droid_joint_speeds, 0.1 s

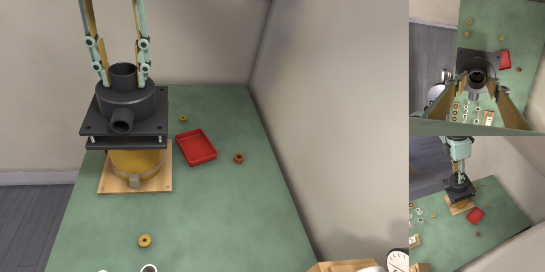R joints 36 37 90 0 53 -36, 705 -481 316, 0 0 -100, 1 -100 0, 58. Torso joints 166. Camera 250 -584 581, 70 -14 -70, -10 -99 9

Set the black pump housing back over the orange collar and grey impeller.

[0.00, 0.04, 0.05, 0.00, -0.08, 0.00, 0.73, 0.000]
